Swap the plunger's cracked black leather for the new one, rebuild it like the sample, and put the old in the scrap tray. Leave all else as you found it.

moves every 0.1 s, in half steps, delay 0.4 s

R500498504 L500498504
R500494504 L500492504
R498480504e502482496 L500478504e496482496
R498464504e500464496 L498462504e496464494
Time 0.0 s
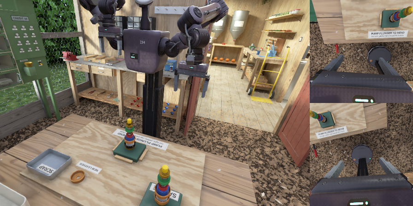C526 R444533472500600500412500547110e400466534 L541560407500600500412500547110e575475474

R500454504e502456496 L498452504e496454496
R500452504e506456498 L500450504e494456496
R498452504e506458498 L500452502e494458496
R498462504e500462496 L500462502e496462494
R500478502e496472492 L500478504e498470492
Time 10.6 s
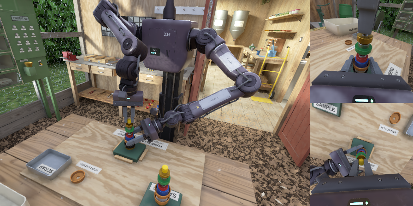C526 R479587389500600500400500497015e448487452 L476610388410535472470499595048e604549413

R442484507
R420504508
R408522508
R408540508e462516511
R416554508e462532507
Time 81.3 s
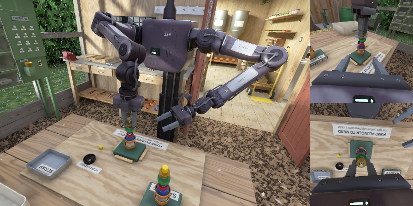C526 R479591389501600500595499468029e444498451 L512596399410533472470499595070e631523427

R500500506500610500500e506496498
R500500504500610500500e504502498
R500500504500608500500e504502498
R500500504500608500500e506498498
R500500504500610500500e504504498
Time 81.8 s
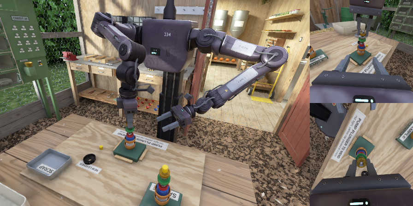C526 R479591389500600499520499402029e444499451 L512596399410533472470499595070e630523427

R500500504500610500500e504504498
R498500504500610500500e502498500
R498500504500602500511
R498500504500568500500e500510498
hold
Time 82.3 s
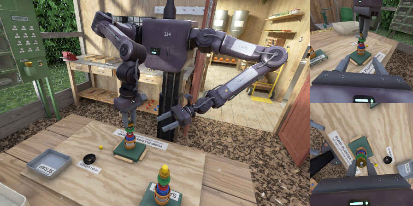C526 R479591389499600500425499434029e444499451 L512596399410533472470499595070e630523427

R498500502500464500500
R500498502500414500500
R502496502500394500500e512470502
R500498504500392500500
R500498504500392500500
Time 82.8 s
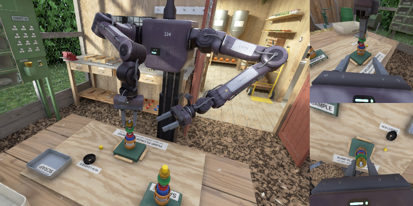C526 R479591390499600500400499500040e444499451 L512596399410533472470499595070e630523427

R500500502500390498500e516470502
R500500502500390498500
R500498502500392500500e512484502
R500498504498392500500e502498500
R498498504498392500500e498500500
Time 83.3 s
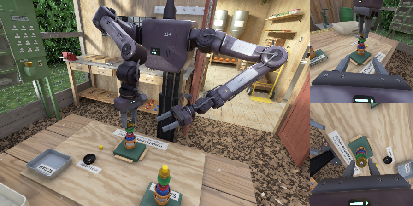C526 R479591390499600500441499419040e447493451 L512596400410533472470499595070e630523427

R498498502500390500500e502498500
R500500502500390500500e504502498
R500500502500392500500e502500500
R500498504500392500500e500502500
R500498504500390500500e498504500
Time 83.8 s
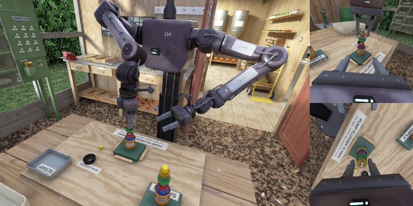C526 R479591390500600500541499409040e449488452 L512596399410533472470499595070e630523427

R500500502500390500500e502504498
R500500502500392500500e500502500
R500498504500392498500e500500500
R500498504500390498500e500500500
R498498502500390500500e502500500
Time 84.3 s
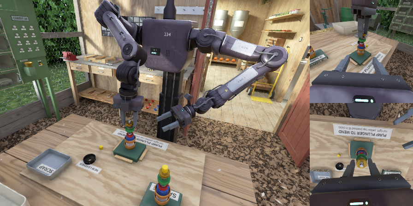C526 R479591390500600500600500490040e449488452 L512596400410533472470499595070e630523427

R498500502500392500500e504502498
R500500502500392500500e502504498
R500500504500390500500e500502500
R500498504500390500500
R500498502500390500500e516482502
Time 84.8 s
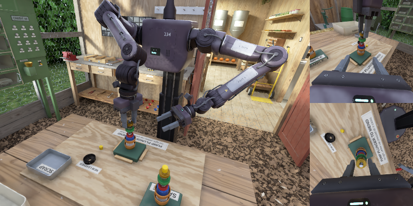C526 R479591390500600501558499581040e450488451 L512596399410533472470499595070e630523427

R500498502500398500480
R498498502500432500500
R498498504500468500500
hold
hold
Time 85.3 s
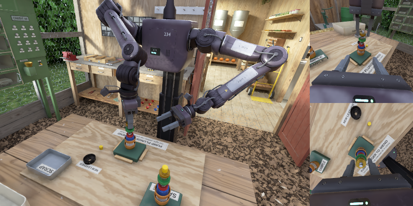C526 R479591389500600501459499591040e452486452 L512596399410533472470499595070e630523427

hold
hold
hold
R498498504500500500500
hold
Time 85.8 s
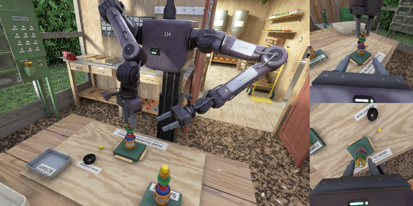C526 R479591390499600501431499573040e454484452 L512596399410533472470499595070e630523427

hold
R498500504500546500500
R498500504500592500500
R498500504500608500500
R498500504500610500500
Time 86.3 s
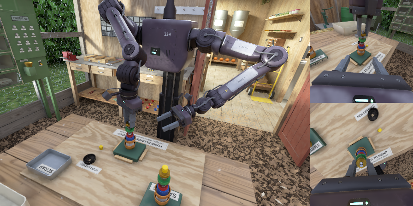C526 R479591389500600501431499573029e454484452 L512596399410533472470499595070e630523427

R498500504500610500500
R498500504500610500500
R498500504500608500500
R498500504500608500500
R498500504500610500500
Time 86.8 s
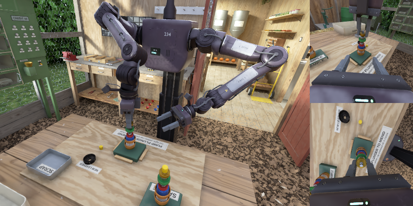C526 R479591389500600501511499599029e449490451 L512596399410533472470499595070e630523427

R498500506500610500500e496516498
R498500506500610500500e498504500
R498500506500608500500e498504500
R498500506500608500500e500500500
R498500504500610500500e500502500
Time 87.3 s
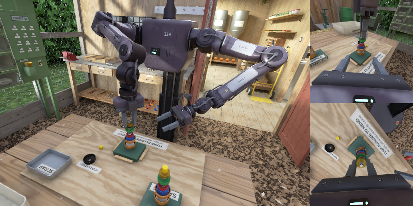C526 R479591389501600500592499540029e444498451 L512596399410533472470499595070e630523427

R498500504500610500500e502506498
R498500504500608500500e504500498
R498500504500608500500e504500498
R498500504500610500500e504502498
R498500504500610500500e506498498
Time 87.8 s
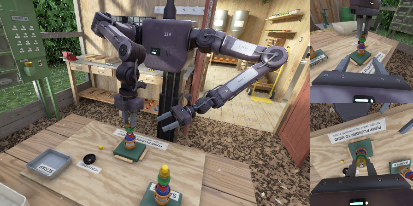C526 R479591389500600499580499440029e444499451 L512596399410533472470499595070e630523427

R498500504500608500500e506496498
R498500504500608500500e504502498
R498500504500610500500e500504500
R498500504500610500500e506498498
R498500504500610500500e504502498
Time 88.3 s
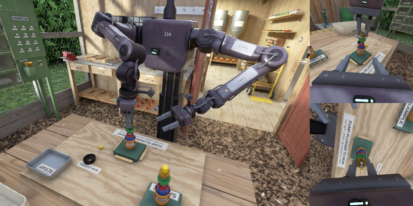C526 R479591389500600499479499402029e444498451 L512596399410533472470499595070e630523426

R498500504500608500500e504502498
R498500504500602500511e504502498
R498498504500570500500
R498498504500524500500
R498498504500464500500
